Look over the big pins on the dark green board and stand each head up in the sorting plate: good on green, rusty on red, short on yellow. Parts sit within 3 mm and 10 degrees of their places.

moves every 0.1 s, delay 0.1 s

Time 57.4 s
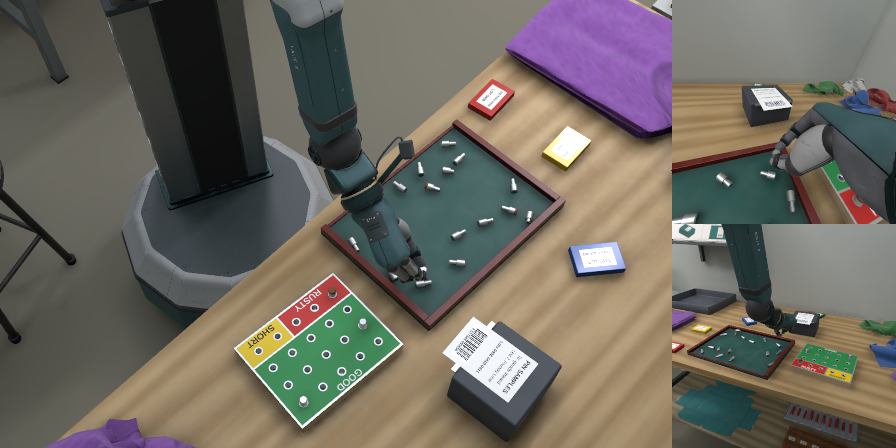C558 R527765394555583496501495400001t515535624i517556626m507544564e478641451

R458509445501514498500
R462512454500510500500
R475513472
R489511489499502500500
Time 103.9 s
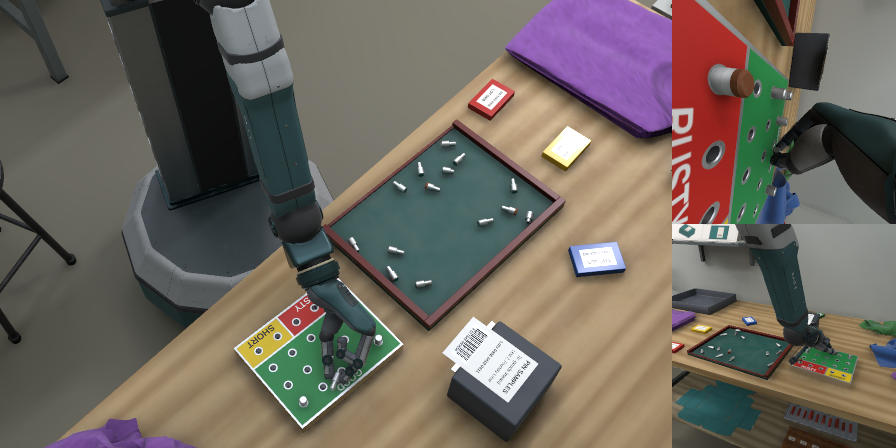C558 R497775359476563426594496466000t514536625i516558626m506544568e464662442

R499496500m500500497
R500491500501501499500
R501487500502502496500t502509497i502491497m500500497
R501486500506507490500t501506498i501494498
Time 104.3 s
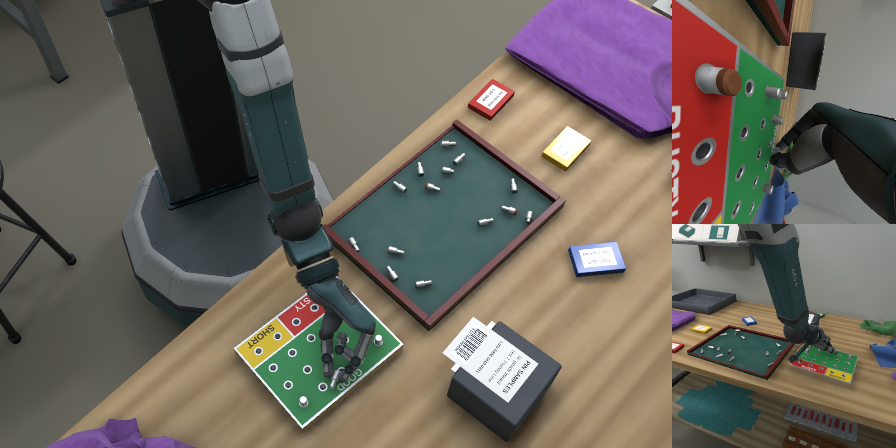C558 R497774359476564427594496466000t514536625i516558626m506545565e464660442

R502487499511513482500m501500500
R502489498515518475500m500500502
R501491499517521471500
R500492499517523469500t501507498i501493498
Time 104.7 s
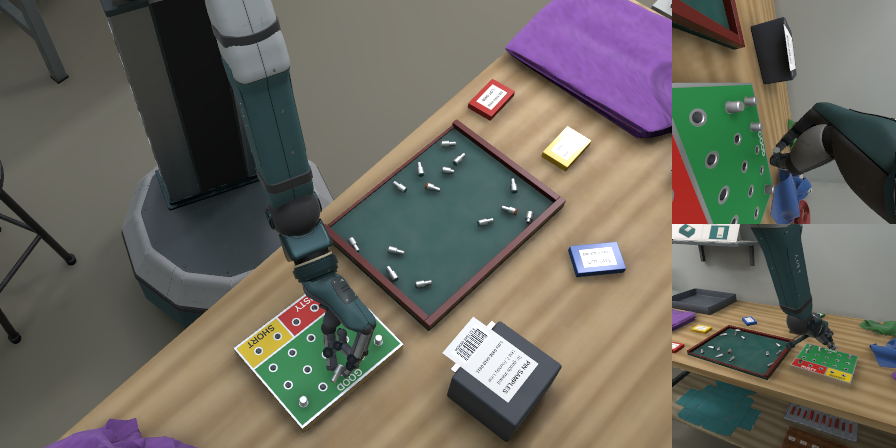C558 R498769360483580443581478446001t514535625i516558626m506544565e464654441

R500493499517524469500
R499494498517524469500t501508498i501492498
R497495498516525469500t501509497i501491497m500500499
R496497498516525469500t501511497i501490497m500500498
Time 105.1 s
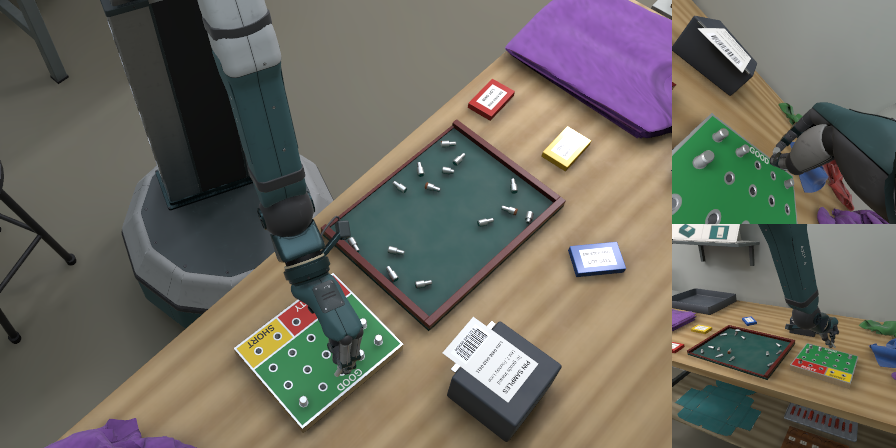C558 R499767360507594466545467417001t514536625i516558626m506544566e462650440

R495498499516525470500i502489496
R495500500515525470500t502513496i502488496m500500498
R494502500515526470500
R493505501514525472500
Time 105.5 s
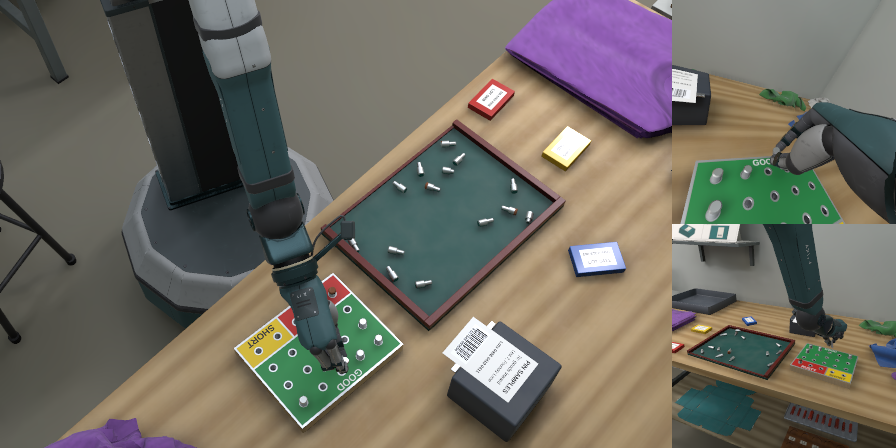C558 R498766361538590479499477403000t514536625i516557626m506545564e459650440

R493508502513523474500t502512496
R495511502510517481500
R497511501505509490500t501509497i501491497
R499508500t501506498i501494498
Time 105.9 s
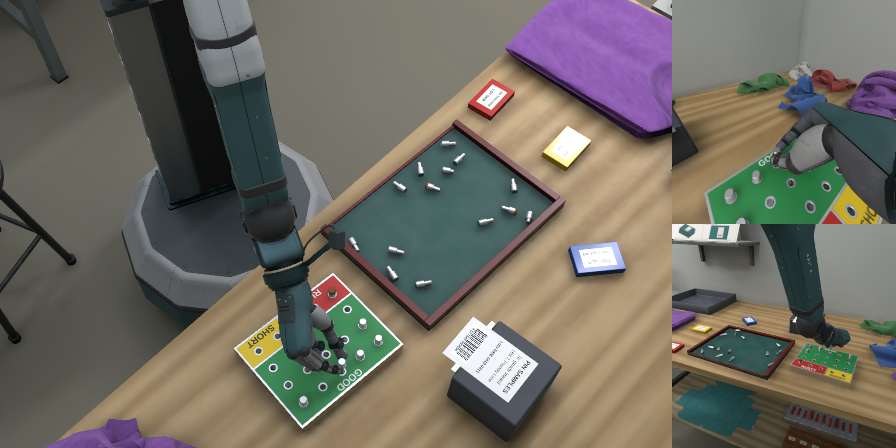C558 R497769361559578479468499405000t514536624i516558626m506545563e458652439

Rm500500502
hold
Rm500500503
hold
R500502499
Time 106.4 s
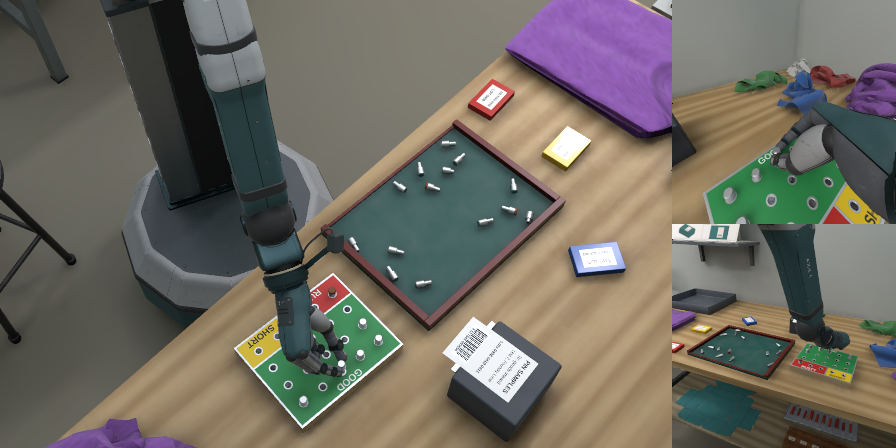C558 R497771361560577478467499406001t514535624i516558626m506545565e458654439

R500505499
R500506500
R500504500
hold
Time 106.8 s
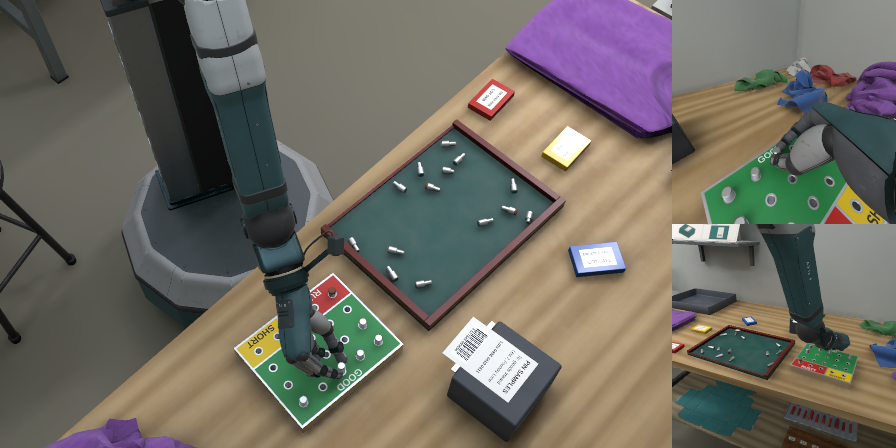C558 R497772361559577478467499406001t514536624i516558626m506545567e458656439

hold
hold
R500502500
R500503500
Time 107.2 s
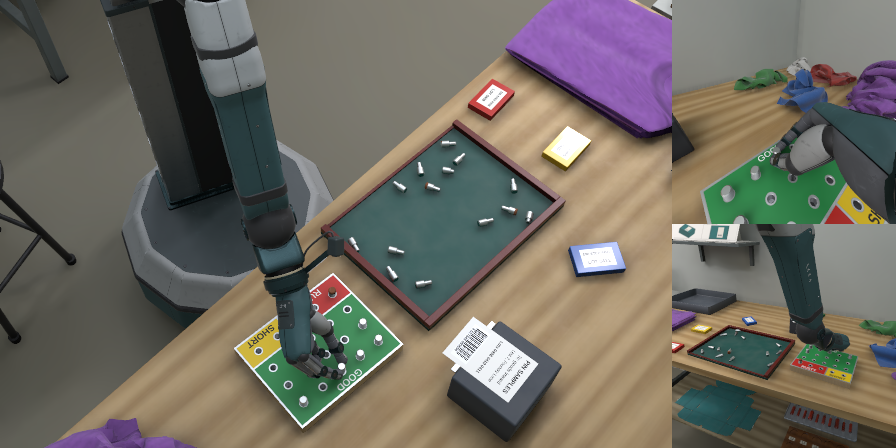C558 R497773361559577478467499406001t514535624i516558626m506545567e458657439

R500504500
R500503500
hold
hold
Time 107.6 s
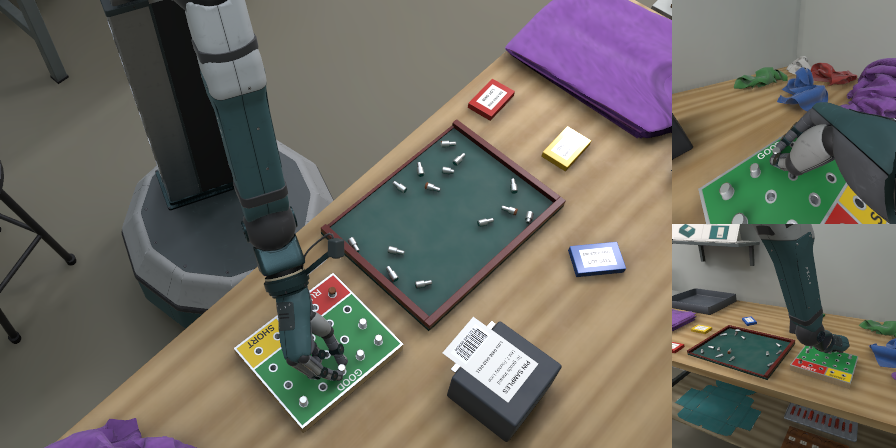C558 R497774361559577478467499406001t514535624i516558626m506545567e458658439

hold
R499501500t500503499i500497499
Rt500501500i500499500
R500501500t500498500i500502500
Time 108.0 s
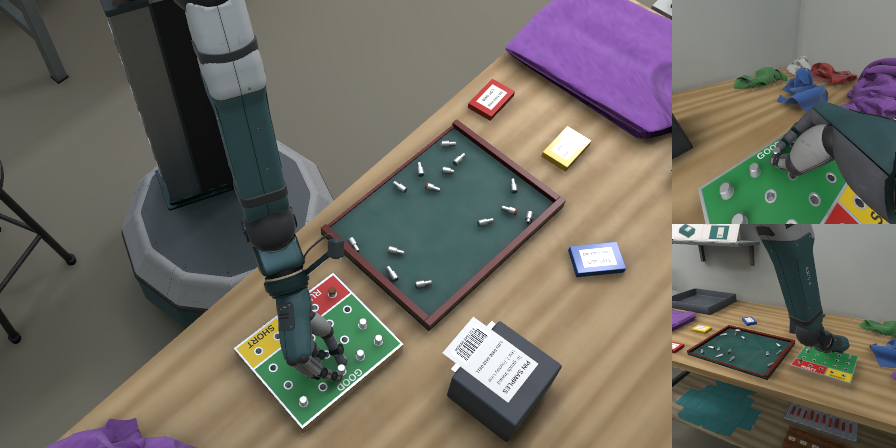C558 R497774361559577478467499406001t515535624i516558626m506545567e458658439

Rt500496500i500504500
R500501500t500494500i499506500m500500502
Ri499504500m500498504
Rt500495500m500499505
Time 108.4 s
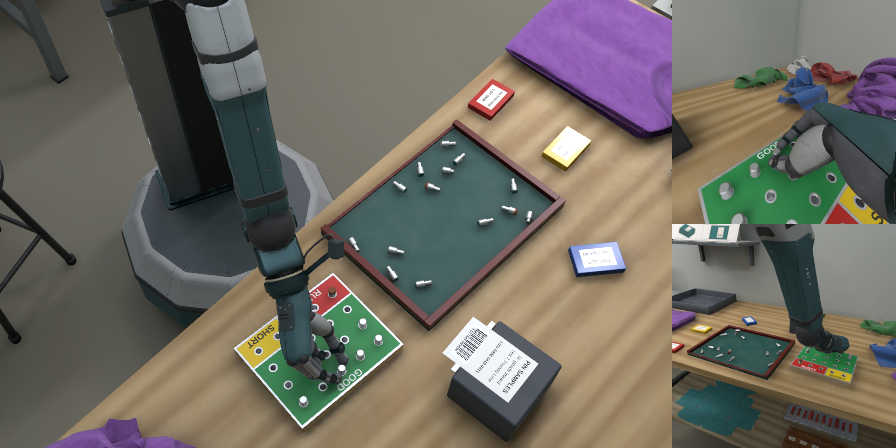C558 R497774361559577478467499406007t515531624i515563626m506545568e458658439

R500499500t500492500i500504500m500499504
R500492500t500486499i500509499
R502484502500498502500m500500502
R510479513497490510500t500496500
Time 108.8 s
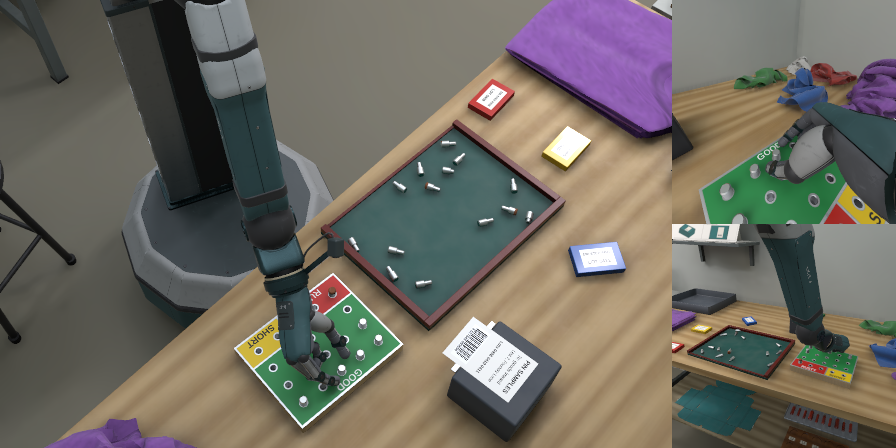C558 R497773361559578478467499406020t515521624i515569625m506543573e458657439

R520480527494479519500t500502500i500502500
R528485539492471526500t500503501m500500501
R531491545490466529500
R530496548489464530500
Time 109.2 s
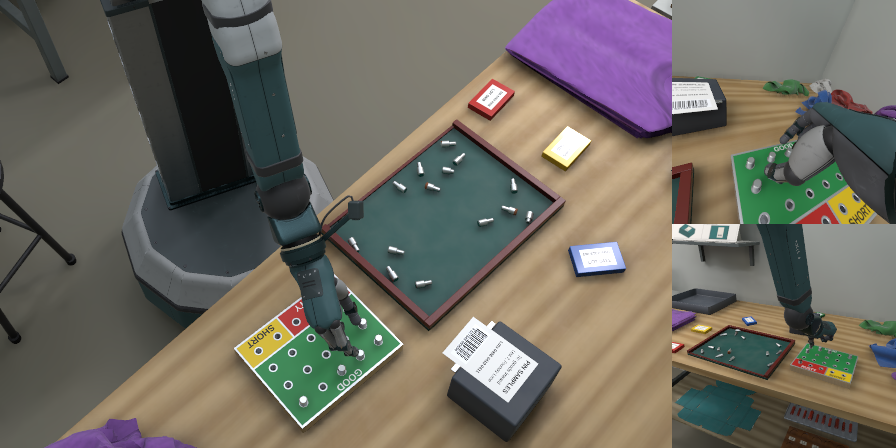C558 R504766373541590487500485401023t515520624i515573625m506543574e463646441

R529498549488463530500
R527501551488462529500
R525504552487461529500
R522507553486461528500
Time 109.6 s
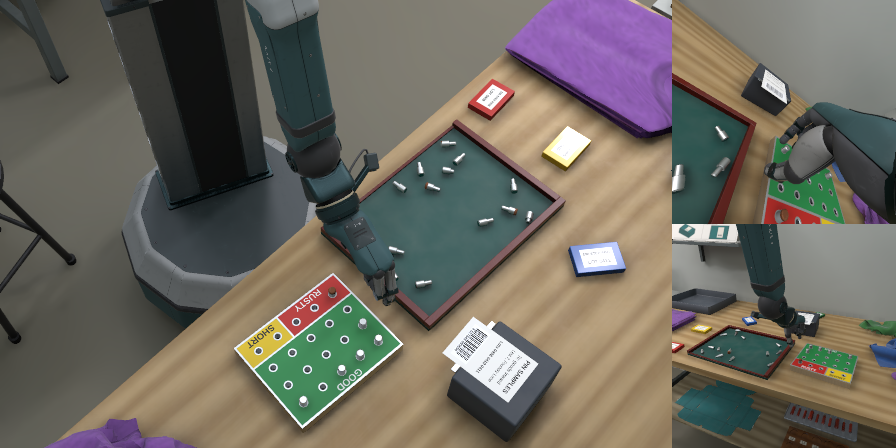C558 R513766392508598482556481419023t515520625i515573625m506543574e472638447

R519510552485461526500
R515515547486465523500
R511518539488471518500
R506516524493482511500
